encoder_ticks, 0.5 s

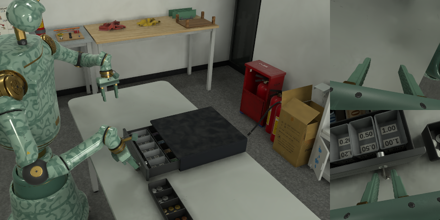R joints 29 36 -34 107 58 -87 43, 522 -213 807, 47 17 -87, 35 -94 0, 26. L joints 35 54 -34 131 106 -120 37, 380 236 898, 9 -17 -98, -86 -51 1, 60. Torso joints 309. Base. Camera 608 -1280 1713, 4 86 -51, 100 -5 0
2375,2454,1660,3263,2704,1058,2540,26,2444,2662,1659,3538,3252,681,2471,60,309,0,0,2048

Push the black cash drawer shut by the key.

2376,2445,1656,3243,2690,1077,2526,0,2444,2662,1659,3538,3252,681,2471,60,309,0,0,2048
